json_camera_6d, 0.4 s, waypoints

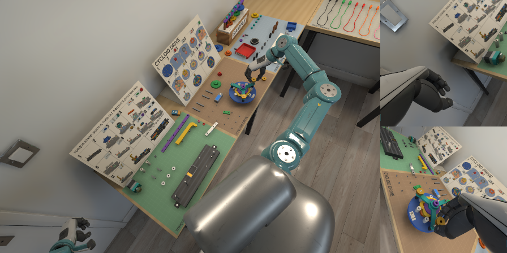R 333 -248 1009, 12 50 86, -99 -4 17, 17, tips 15 31 125, 24 63 126, 6 62 125. L -392 392 732, 13 47 87, 63 64 -45, 16, tips 15 -31 125, 24 -63 126, 7 -63 126. Base. Camera 916, -13 -47 -87
{"right": {"position": [0.333, -0.248, 1.009], "rotation": [-0.118, 0.864, -0.490, -0.985, -0.040, 0.167], "gripper": 0.017, "thumb": [0.015, 0.031, 0.125], "index": [0.024, 0.063, 0.126], "middle": [0.006, 0.062, 0.125]}, "left": {"position": [-0.392, 0.392, 0.732], "rotation": [0.769, -0.603, 0.211, 0.625, 0.641, -0.445], "gripper": 0.016, "thumb": [0.015, -0.031, 0.125], "index": [0.024, -0.063, 0.126], "middle": [0.007, -0.063, 0.126]}, "base": [0.000, 0.000, 0.000]}

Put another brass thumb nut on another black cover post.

{"right": {"position": [0.334, -0.246, 1.013], "rotation": [-0.119, 0.864, -0.489, -0.985, -0.041, 0.167], "gripper": 0.002, "thumb": [0.017, 0.043, 0.122], "index": [0.022, 0.055, 0.124], "middle": [0.006, 0.058, 0.124]}, "left": {"position": [-0.392, 0.392, 0.732], "rotation": [0.769, -0.604, 0.211, 0.625, 0.641, -0.445], "gripper": 0.016, "thumb": [0.015, -0.031, 0.125], "index": [0.024, -0.063, 0.126], "middle": [0.007, -0.063, 0.126]}, "base": [0.000, 0.000, 0.000]}
